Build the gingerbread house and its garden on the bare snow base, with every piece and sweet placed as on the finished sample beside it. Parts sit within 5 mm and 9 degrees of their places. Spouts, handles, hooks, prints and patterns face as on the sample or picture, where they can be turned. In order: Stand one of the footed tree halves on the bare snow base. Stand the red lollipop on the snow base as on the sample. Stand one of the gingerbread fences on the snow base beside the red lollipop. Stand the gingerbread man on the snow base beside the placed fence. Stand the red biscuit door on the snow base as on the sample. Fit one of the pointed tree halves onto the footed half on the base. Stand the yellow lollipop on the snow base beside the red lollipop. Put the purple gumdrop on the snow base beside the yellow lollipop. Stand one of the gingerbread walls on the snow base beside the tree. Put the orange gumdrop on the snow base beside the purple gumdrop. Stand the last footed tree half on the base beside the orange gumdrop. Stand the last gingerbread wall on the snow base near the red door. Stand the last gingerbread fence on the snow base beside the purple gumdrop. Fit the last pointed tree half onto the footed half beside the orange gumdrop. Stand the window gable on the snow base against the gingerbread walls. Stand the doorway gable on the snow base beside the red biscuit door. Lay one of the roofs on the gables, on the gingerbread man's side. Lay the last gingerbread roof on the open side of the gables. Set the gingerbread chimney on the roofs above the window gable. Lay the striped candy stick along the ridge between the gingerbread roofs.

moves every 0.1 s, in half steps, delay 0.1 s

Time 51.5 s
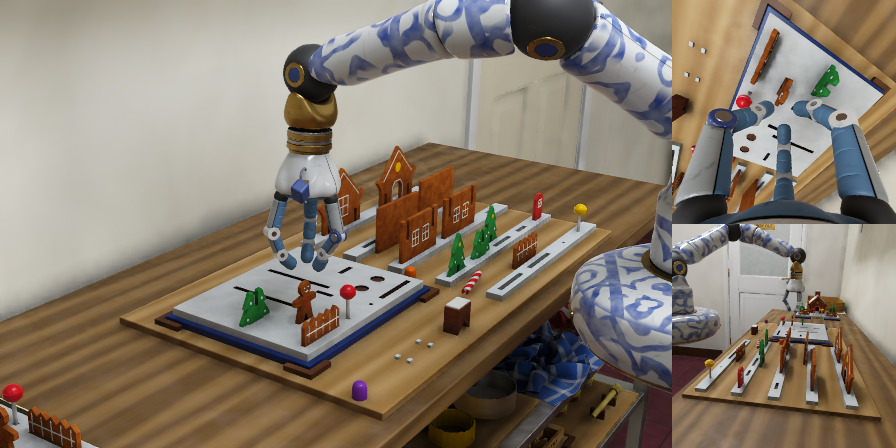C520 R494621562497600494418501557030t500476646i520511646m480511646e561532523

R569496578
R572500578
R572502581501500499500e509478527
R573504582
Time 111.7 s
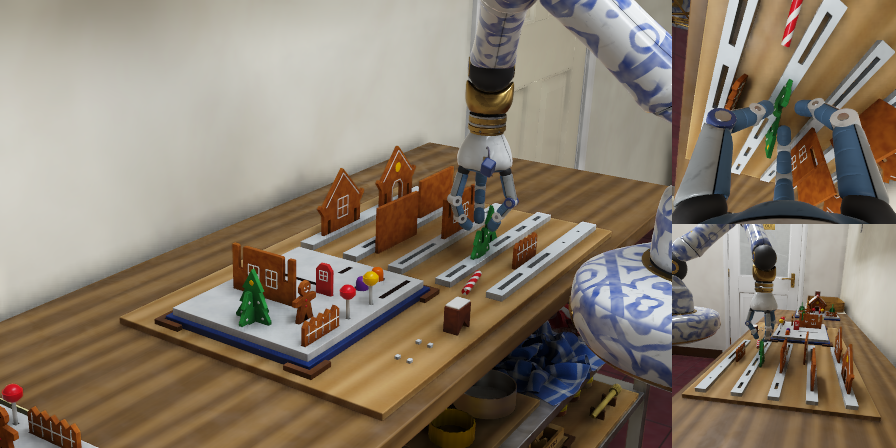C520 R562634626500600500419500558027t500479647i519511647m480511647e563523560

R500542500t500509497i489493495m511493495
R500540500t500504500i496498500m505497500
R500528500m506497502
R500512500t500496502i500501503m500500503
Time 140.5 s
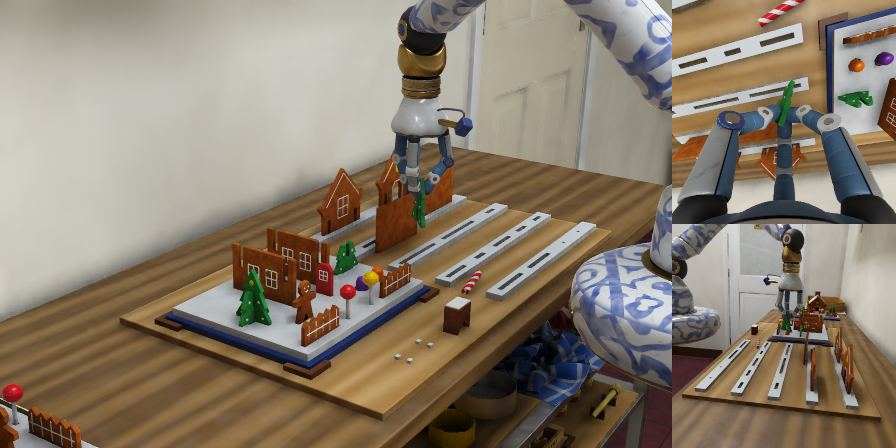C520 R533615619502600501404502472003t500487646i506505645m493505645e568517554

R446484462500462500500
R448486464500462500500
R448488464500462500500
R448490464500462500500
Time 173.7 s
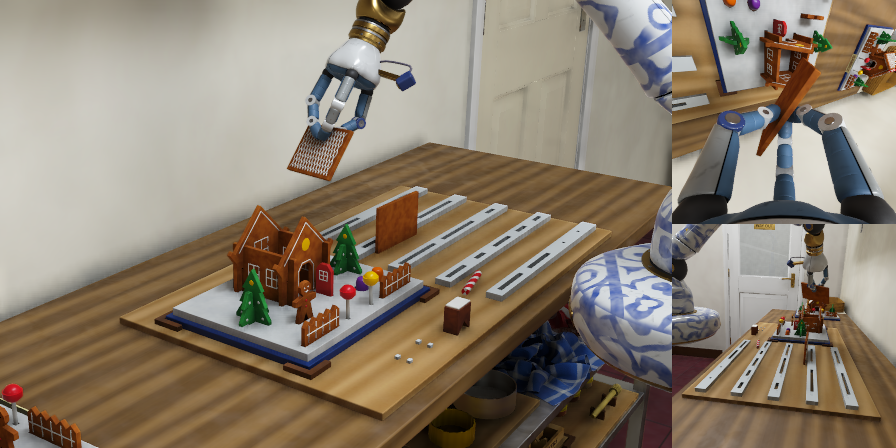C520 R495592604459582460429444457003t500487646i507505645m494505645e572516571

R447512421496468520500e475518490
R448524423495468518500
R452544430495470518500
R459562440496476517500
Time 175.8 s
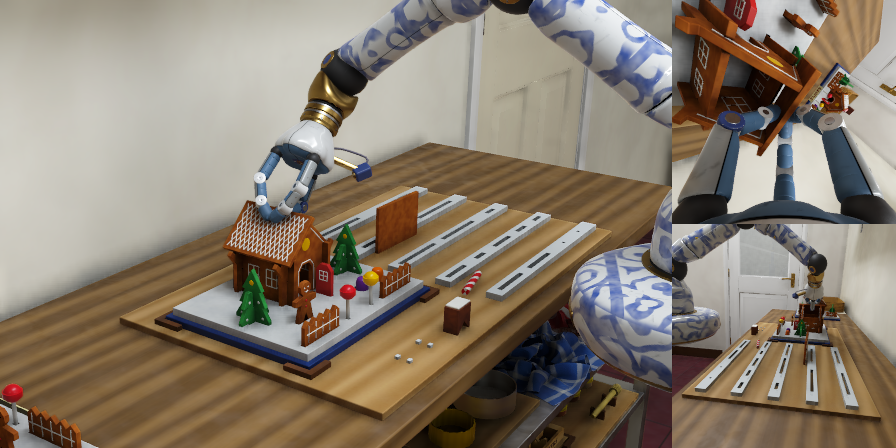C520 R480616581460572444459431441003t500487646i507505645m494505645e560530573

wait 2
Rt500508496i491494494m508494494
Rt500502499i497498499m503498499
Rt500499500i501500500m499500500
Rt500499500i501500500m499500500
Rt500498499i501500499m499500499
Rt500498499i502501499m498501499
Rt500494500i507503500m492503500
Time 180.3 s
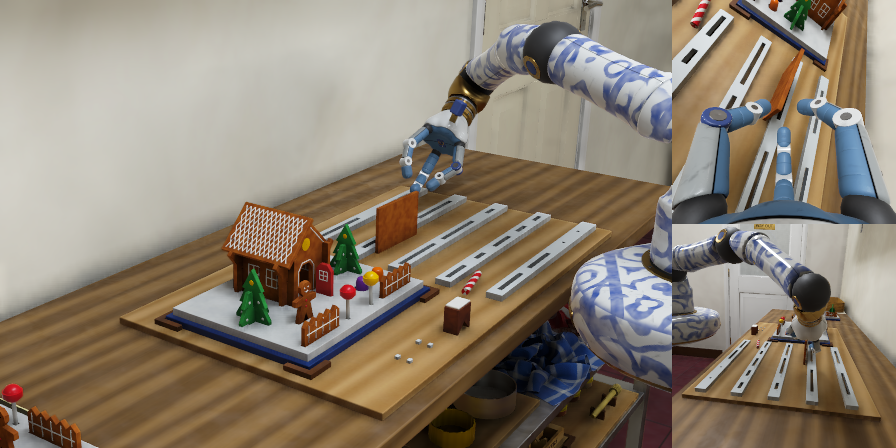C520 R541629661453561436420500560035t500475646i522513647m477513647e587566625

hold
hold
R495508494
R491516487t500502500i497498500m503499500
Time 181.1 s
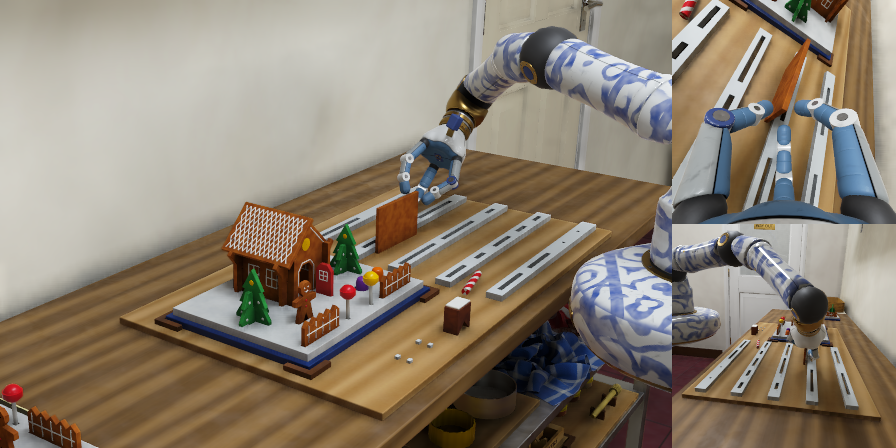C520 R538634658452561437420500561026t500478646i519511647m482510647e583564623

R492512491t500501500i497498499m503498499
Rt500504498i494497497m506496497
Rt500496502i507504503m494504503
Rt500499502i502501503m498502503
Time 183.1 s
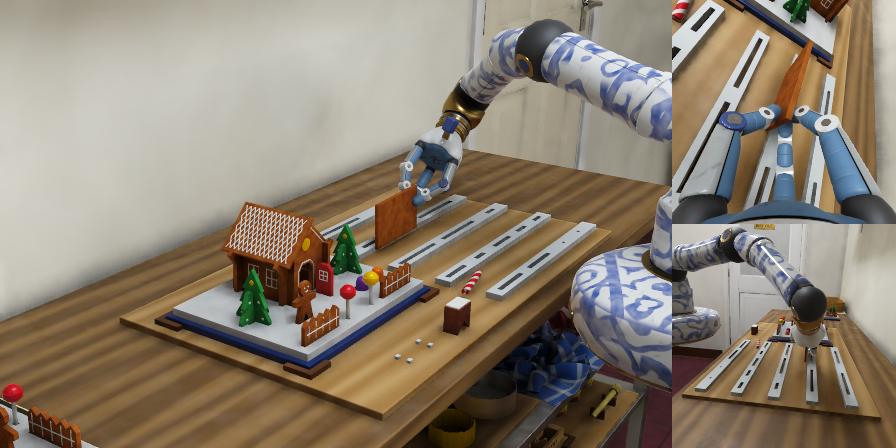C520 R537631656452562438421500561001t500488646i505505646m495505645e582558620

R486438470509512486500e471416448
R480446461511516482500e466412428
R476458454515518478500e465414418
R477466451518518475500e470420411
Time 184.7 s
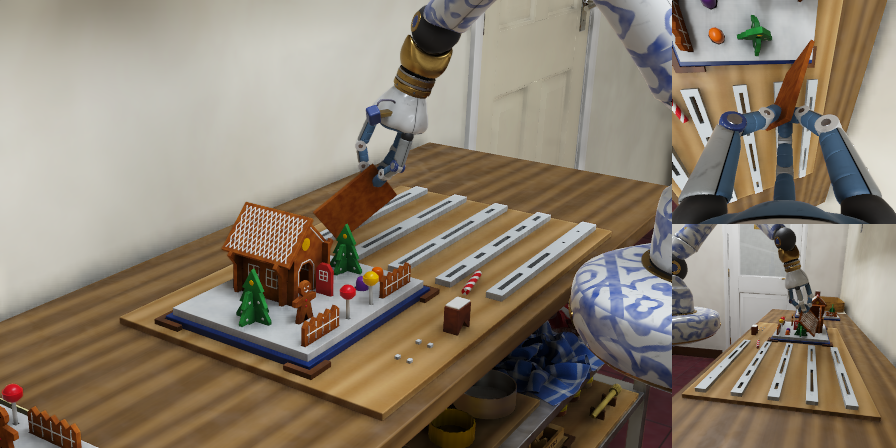C520 R517611618466593517463470588001t500488646i505505646m495505645e576511547

R475498447529516520500
R477498448527516521500
R478500450525516524500
R478500450523516525500
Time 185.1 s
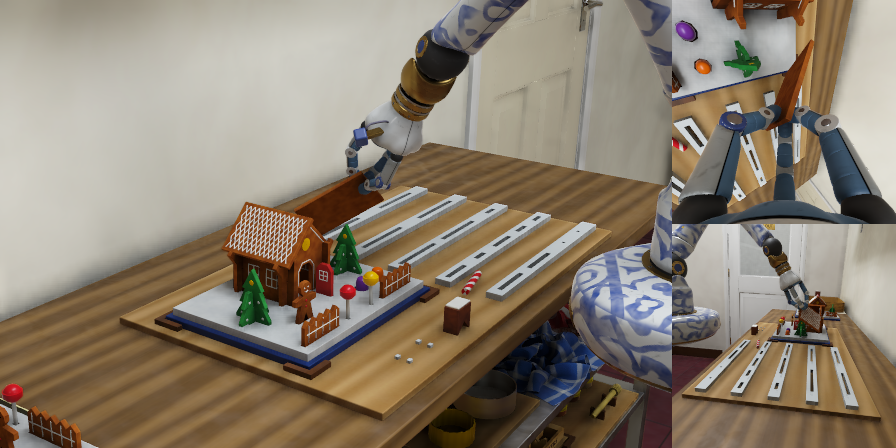C520 R511610608457581540479448583001t500488646i505505646m495505645e583508537

R479500451522518526500
R478500450520518528500
R475498449519516529500
R475500449519516529500
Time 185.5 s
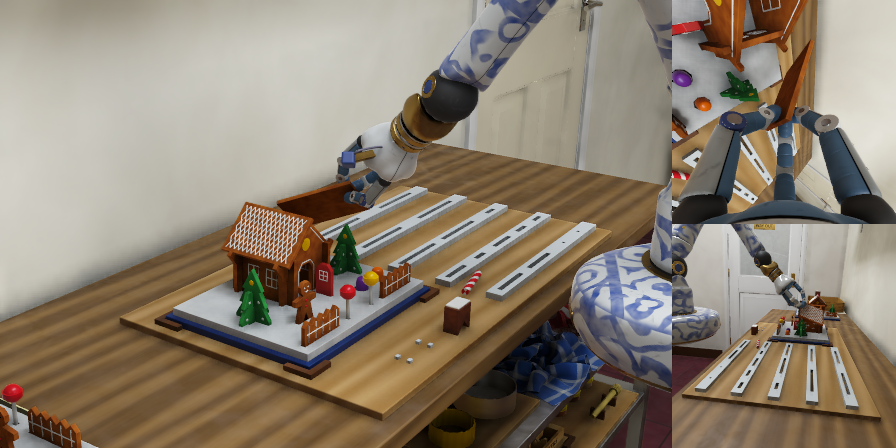C520 R506610597449564557501434575001t500488646i505505646m495505645e584507536

R475504449517518530500
R475506449516518529500
R476508454514516527500
R479510457513516526500
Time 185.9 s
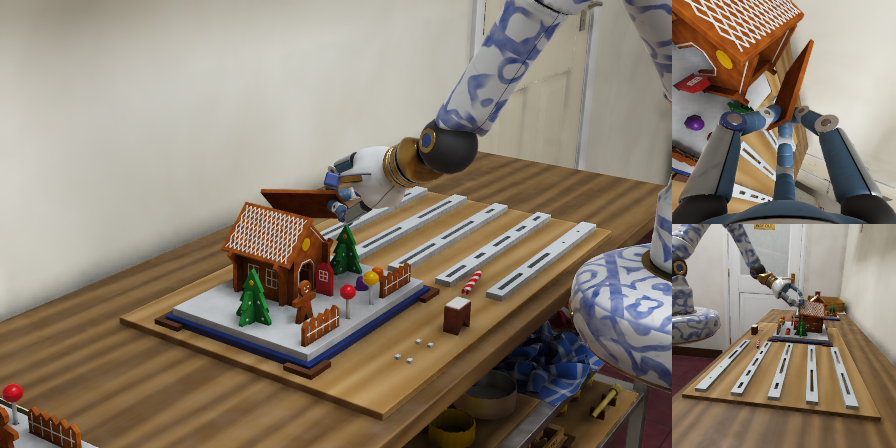C520 R501610587445545570525428565001t500488646i505505646m495505645e577516524

R482512465509514522500
R487510474506510516500
R493506487
R499502496501500504500
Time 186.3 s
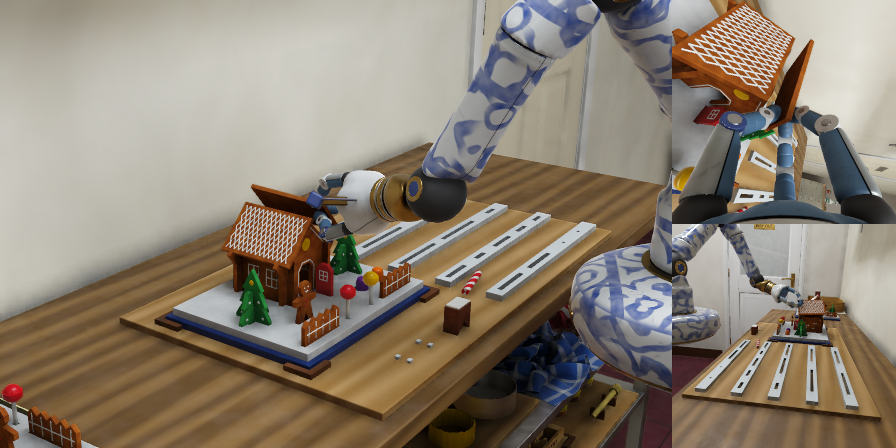C520 R497612580446533577540429558001t500488646i505505646m495505645e573523517

R500500500501500501500
hold
hold
R497498500496504496500
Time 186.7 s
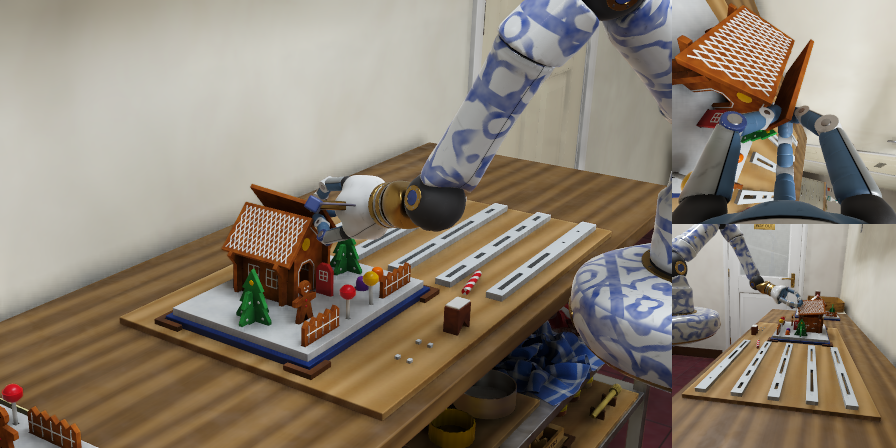C520 R497612580446532578541429557001t500488646i505505646m495505645e572523517

R496498498493510490500
R494500500492514488500
R494502500493512490500
R497502500495508494500
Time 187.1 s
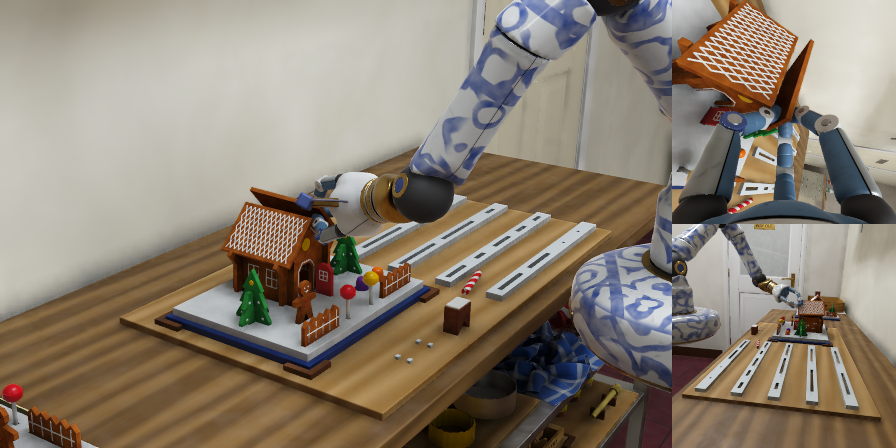C520 R496613580454539580541429558001t500488646i505505646m495505645e572522519

R499504499
R500508500
R500514500
R500516500
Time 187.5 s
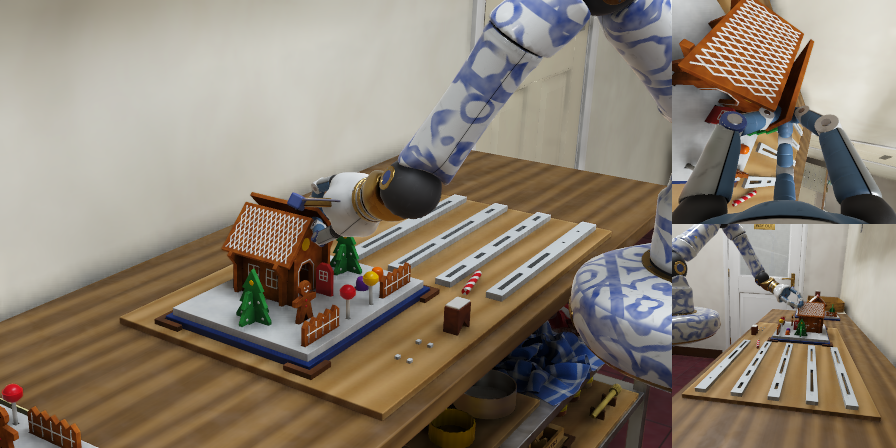C520 R496614580457541580541429558001t500488646i505505646m495505645e571523519

R500514500
hold
hold
hold
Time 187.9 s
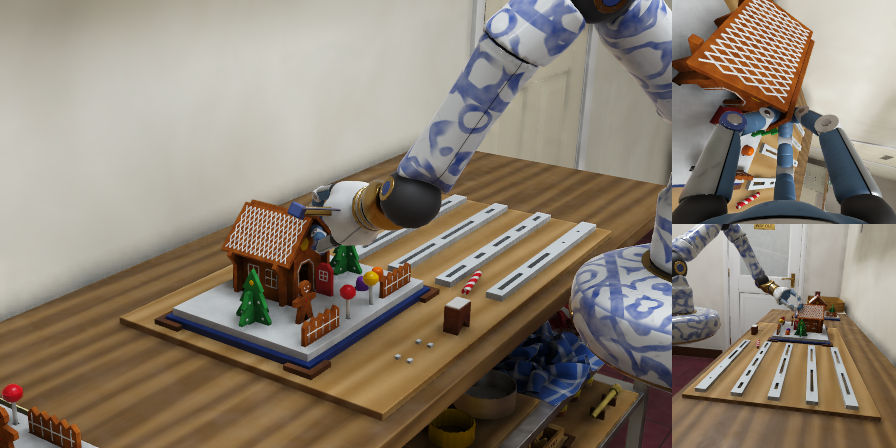C520 R496616580457541580541429558001t500489646i505505646m495505645e570524519

Rt500513493i484490489m515490490
Rt500501500i499500500m501500500
Rt500499500i501500500m499500500
Rt500499499i501500499m499500499
Rt500498499i501500499m499500499
Rt500498499i502500499m498501499
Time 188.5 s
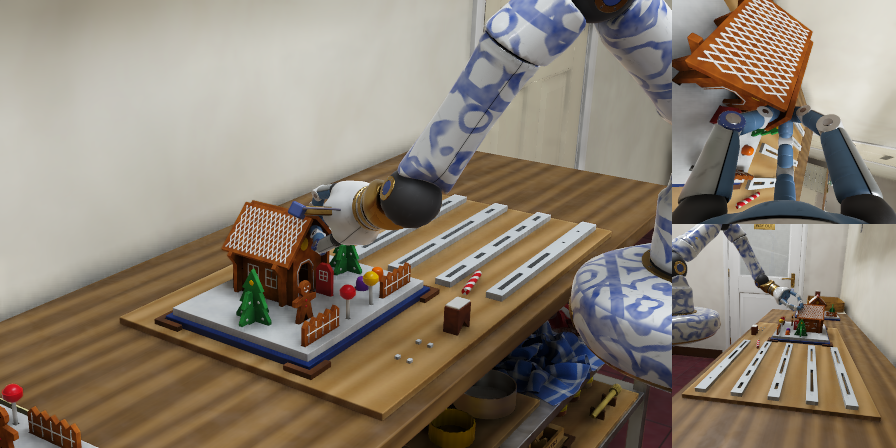C520 R496616580457541580541429558006t500486646i507506646m493506645e570524519

Rt500492500i509504500m492503501
Rt500491500m491503501
Rt500491501i508503501
hold
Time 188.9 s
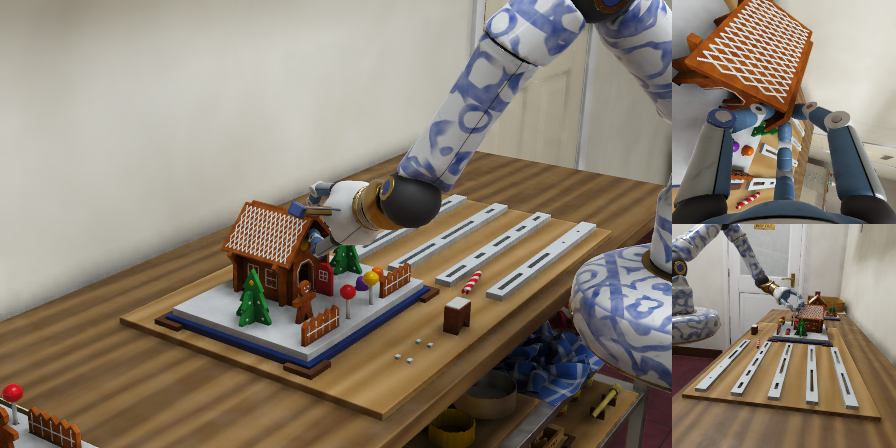C520 R496616580457541580541429558022t500477646i515510646m485509646e570524519

R501500501t500493501i505502500m495503501
R503496503t500493501i504502500
R509494498
R515492486
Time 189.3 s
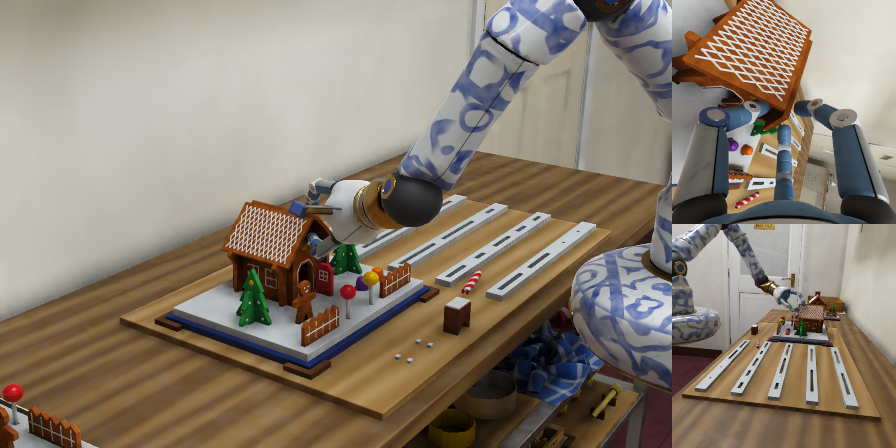C520 R497616580456541580541429558034t500470647i520512646m481512647e571524519

R527492473t500502500m499500500
R536488462t500506500
R538492465497496500500t500498500i507504500m492504500
R536502480490486498500t500490500i512507500m487507500e535472500
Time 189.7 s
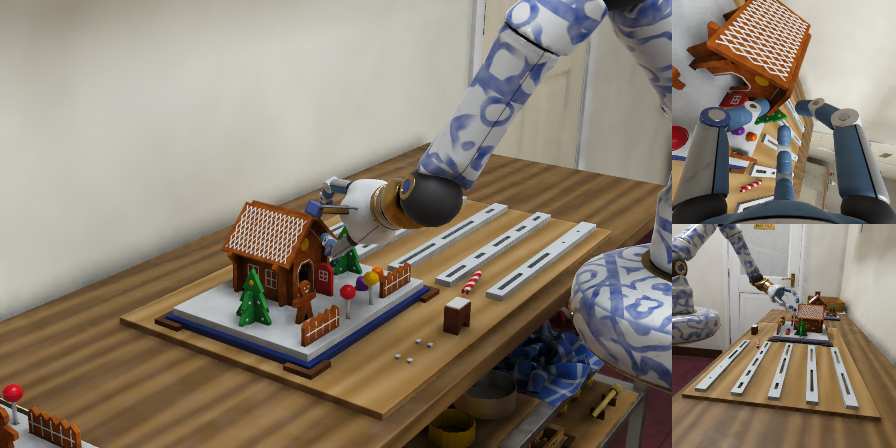C520 R504614573455541579540430559034t500473647i521513647m479512647e576520518

R534510493485478495500t500488500i513507500m487507500
R537514496480474494500
R538514494481474491500
R538514494481474488500
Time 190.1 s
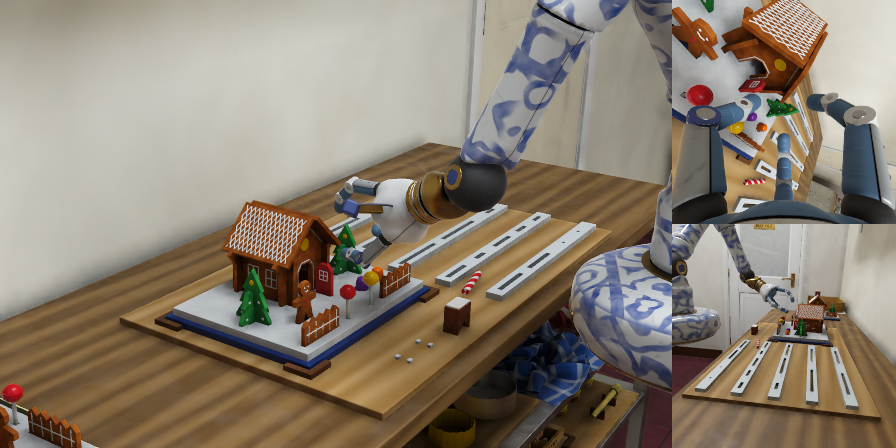C520 R511617571444553564525437574061t500461647i534519647m466519647e584512522

R538516494479476484500
R538516494480478481500
R536514494480478478500
R536514494480480478500
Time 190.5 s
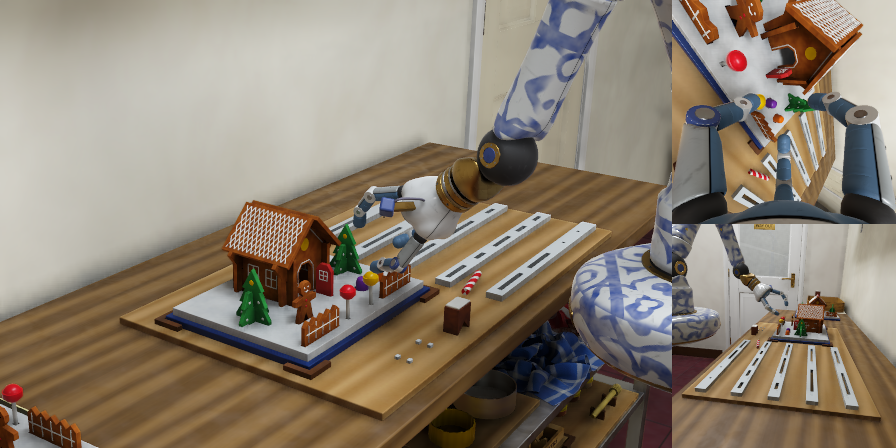C520 R519621569443568545503447585062t500461647i534519647m466519647e590505533

R536516494478482476500
R534516493480482475500
R534516493480482475500
R536516494480484475500
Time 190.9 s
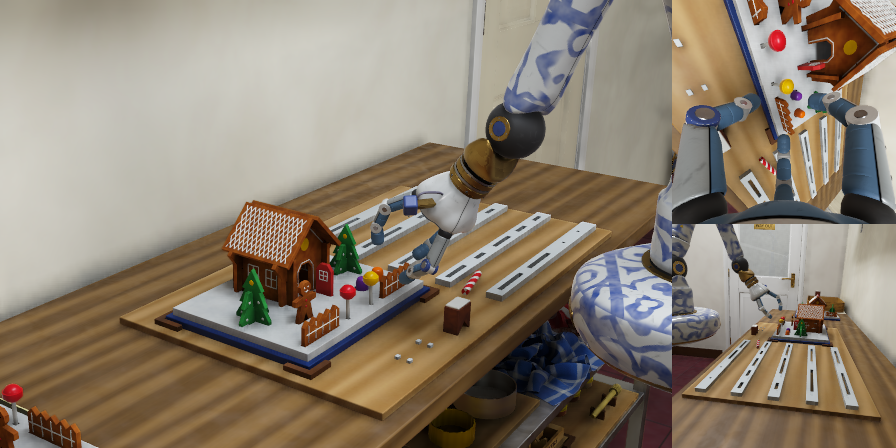C520 R527625567451583527483461590062t500461647i534520647m466519647e595501541

R536516494478486474500
R534516493478486474500
R533516494478486474500
R533516494478486474500
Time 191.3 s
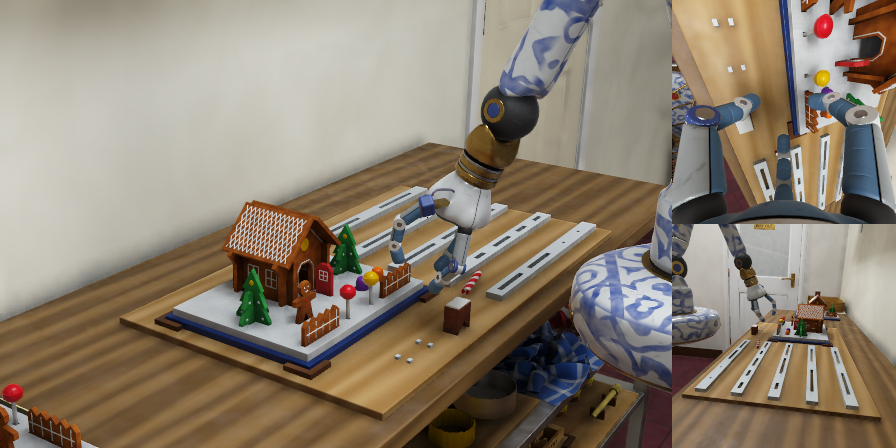C520 R535629565466594509468480593062t500461647i534520647m466519647e596500546

R533516494478488474500
R533516494477488475500
R530516494478488476500
R526512495482490481500e475510517
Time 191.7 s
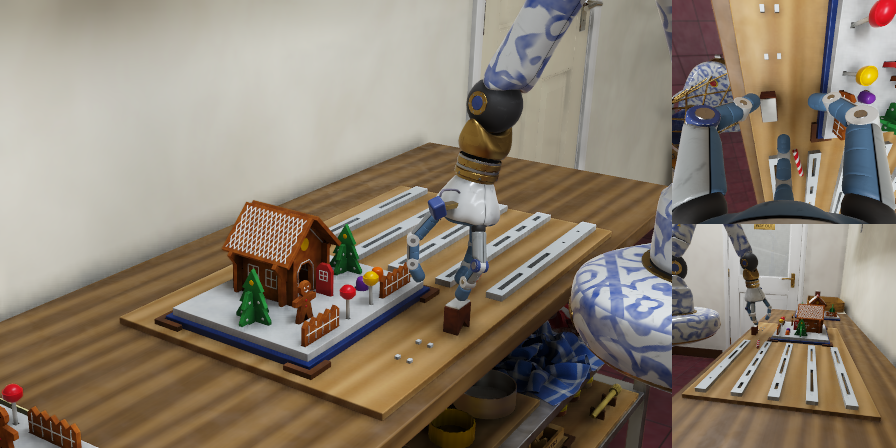C520 R543632563484598491458501591062t500461647i534520647m466519647e592502549

R519508497488494487500e482508513
R509504498e490504507
Re496502501
hold
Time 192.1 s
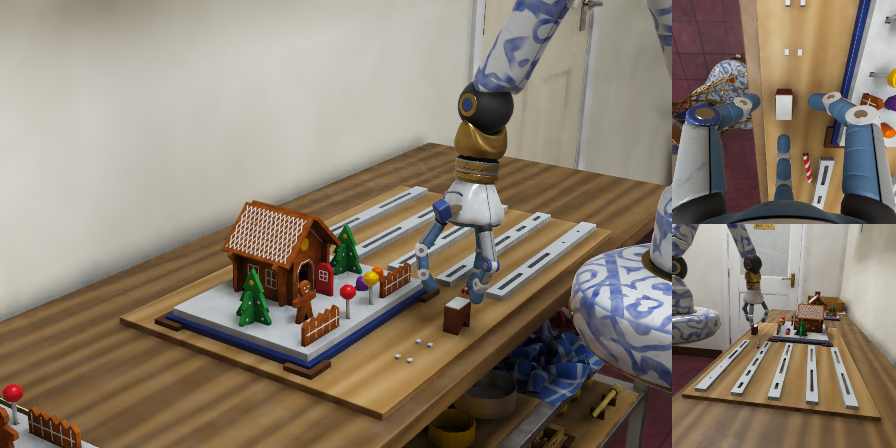C520 R545634562490598485456509589062t500461647i534520647m466519647e590503551

hold
R497514500t500504500i496498500m504498500
R497528500501498499500t500505499i495497499m505497499
R497536500t500503500i498499500m502499500
R500534500t500506500i495498500m505498500
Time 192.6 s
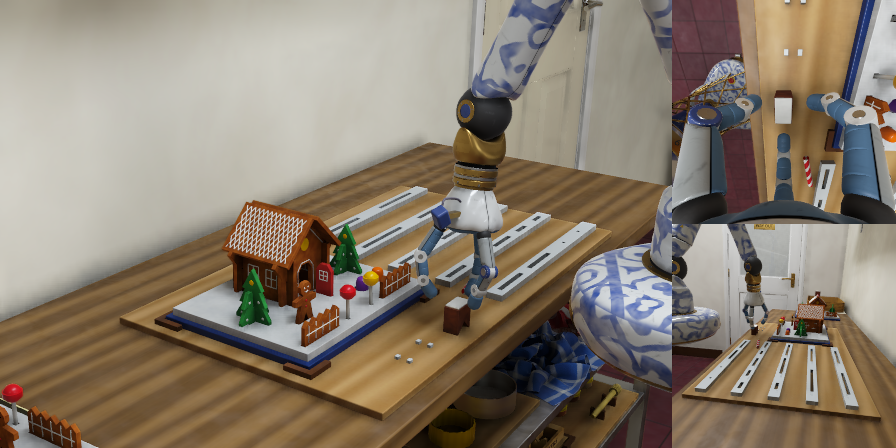C520 R545638562491599486455508589054t500465646i531518646m469517646e585505552

R501522499t500510500i492495500m509495500
Rt500512500i490494500m510494500
Rt500512500i490494500m510494500
Rt500505500i491495500m504498500
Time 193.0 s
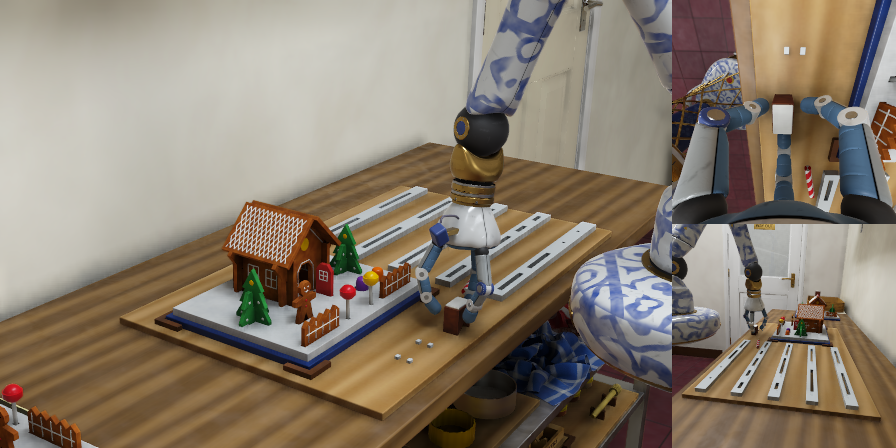C520 R545642562491599486455508589035t500476647i523513646m477513647e582507553

Rt500504500i496498500m504498500
Rt500503499i498499499m503498499
Rt500509497i492495496m510494496
Rt500513494i485491492m516491492
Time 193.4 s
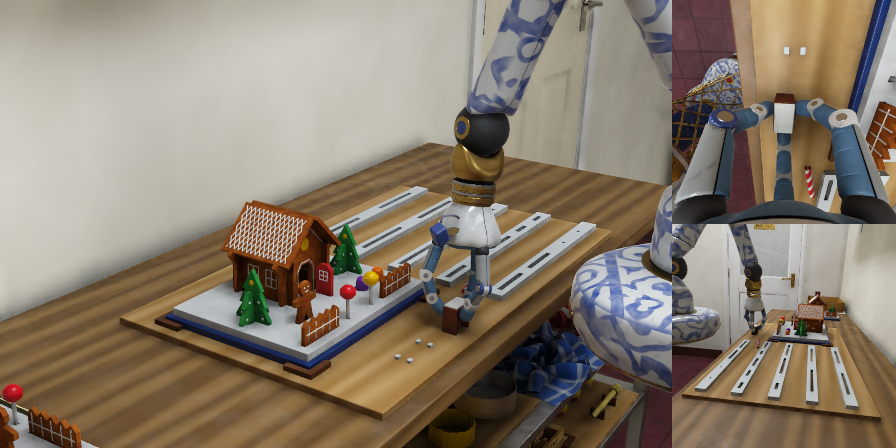C520 R545641562491599486455508589027t500480647i519511647m480511647e582507553

Rt500514493i483490490m518490490
Rt500511495i487492493m513492493
hold
R499496501m513491493
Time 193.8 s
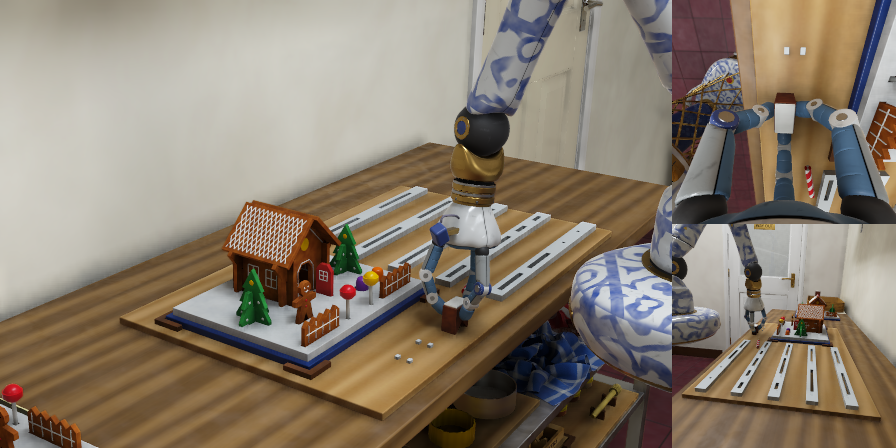C520 R545642562491599486455508589023t500482646i518510646m482511646e582507553

R494476503
R486452505
R464436514499500501500
R441428524t500511495i487491493
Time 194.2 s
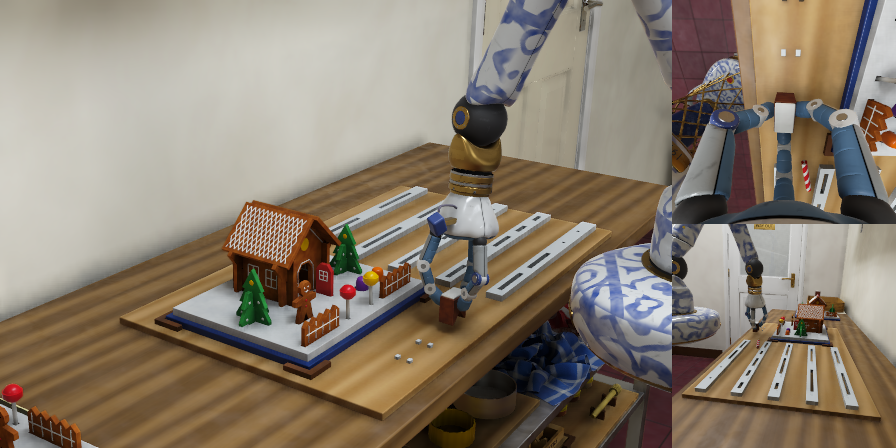C520 R543635563490599486455508589021t500482646i517511646m485509645e588504551

R428430531t500513494i486489492
R422434531t500515492i484487490m511493493
R422434531499502501500i484486490m512493493
R424430532
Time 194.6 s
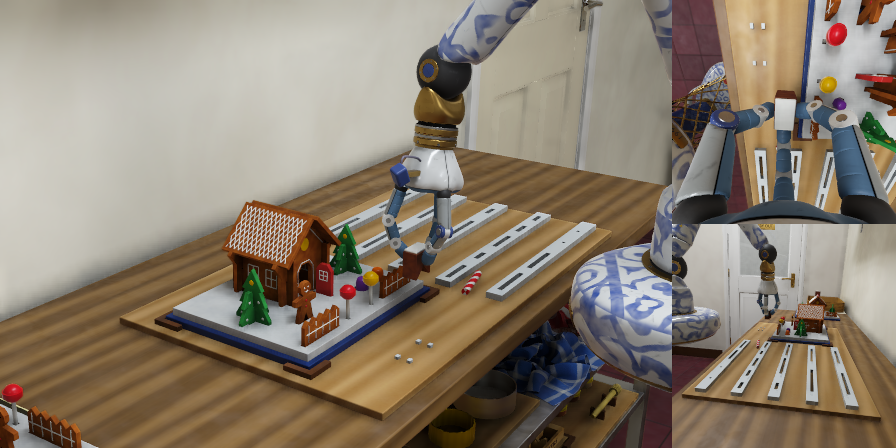C520 R527620569490598485455509589019t500482646i516511645m486508644e587504550

R424430532
R422434531
R418440532499502501500i485485490m511493494
R414450536
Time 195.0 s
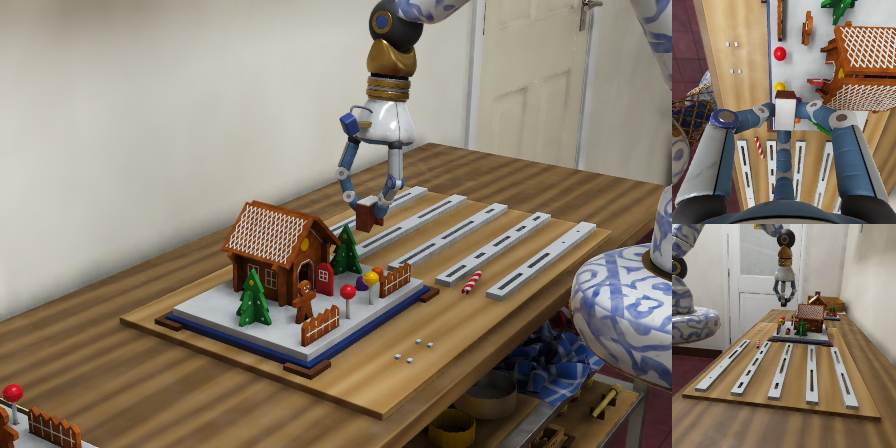C520 R511605576490598485456509589019t500482646i516511645m486508644e580508552

R406468537
R402486538497500503500
R401502540t500515492i485484489
R404510540
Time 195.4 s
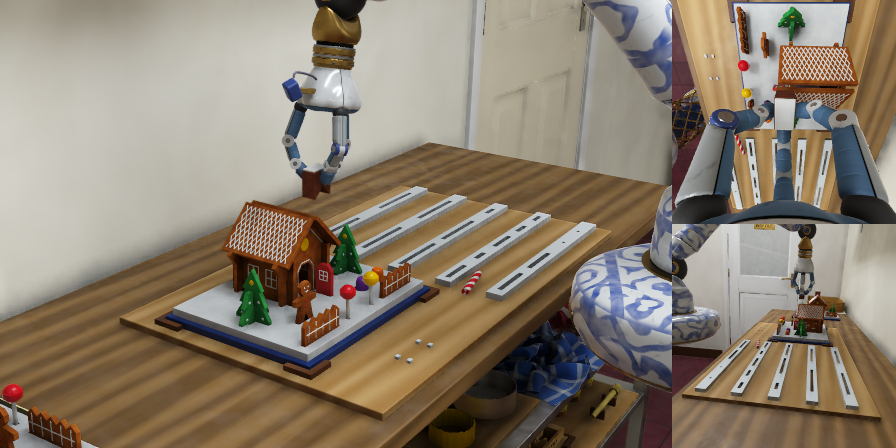C520 R491599585490598484457510590019t500482646i517510645m487508644e565520558

R415516535498502504500
R434516528m510494495
R463510515
R486504505
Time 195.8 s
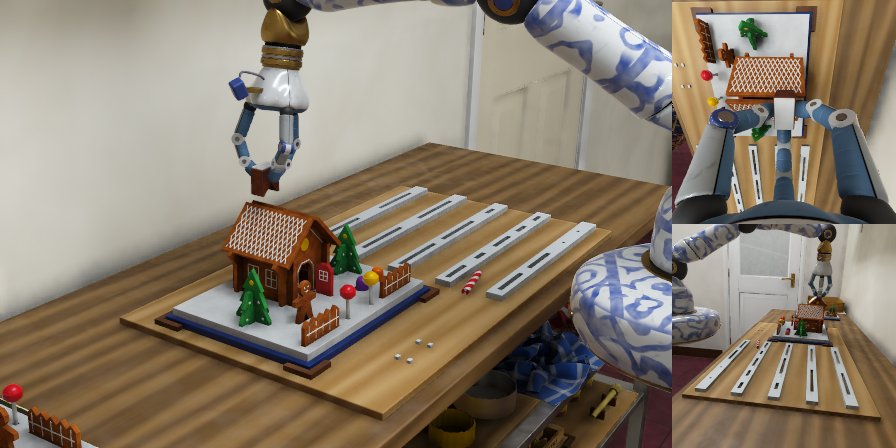C520 R475602591489598483458511590019t500482646i517510645m487508644e555535566

Rt501516492i485484489m509494495
hold
hold
hold
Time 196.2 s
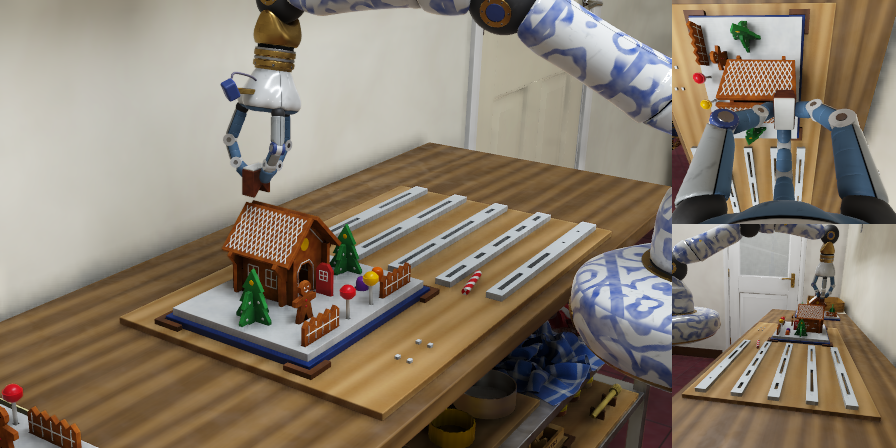C520 R474602592488598483458510590019t500482646i517510645m487508644e555535566

R501504501502500496500t501516492i485483489m508494496
R501506501503498492500
R500508503503498492500
R501508501503498492500
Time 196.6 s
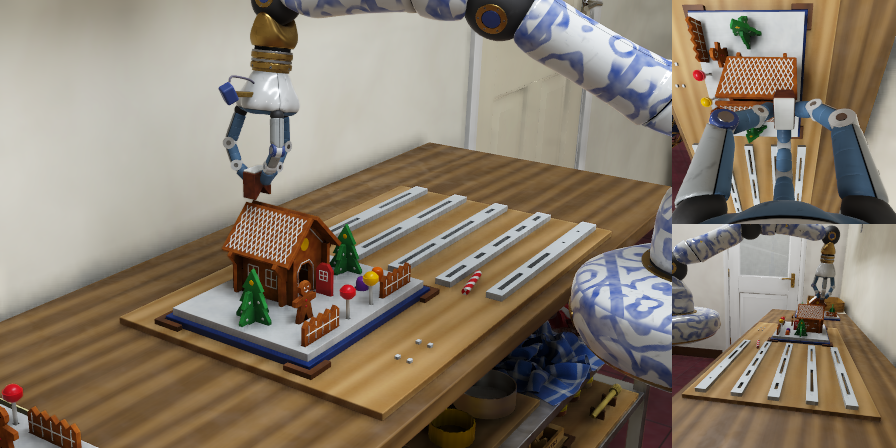C520 R474603592492599485457511590019t500482646i517509645m487508644e553538566

R501508501
R500508500t501516492m507494496
R500510500
R500512500
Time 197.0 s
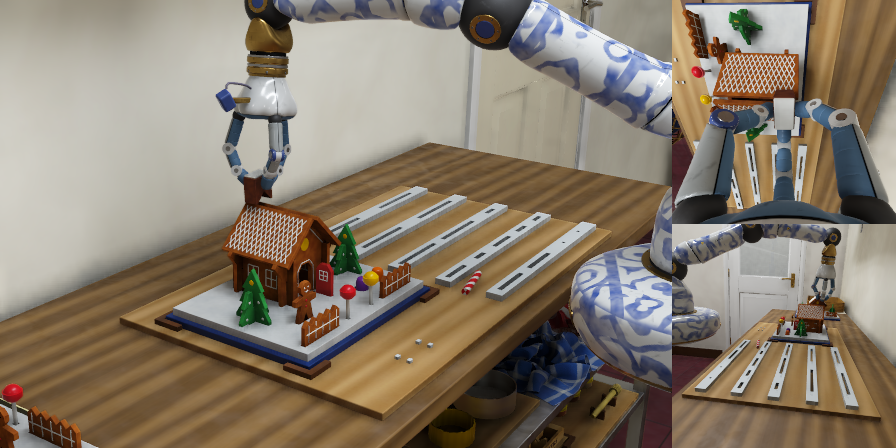C520 R475605592495599485457511590019t500482646i517509645m487508644e552540567

R500514500t501516492i485483489m506495497
R500512500
hold
R500502500
